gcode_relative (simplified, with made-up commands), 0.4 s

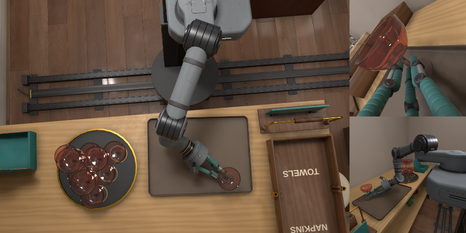R 661 89 891, 61 72 -32, 77 -64 0, 17. Base. Camera 617 -128 2253, -17 2 -99, 8 100 1

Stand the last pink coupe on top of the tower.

G91 G1 X-0.5 Y-1.0 Z2.5 A0.0 B0.0 C0.0 S0.0
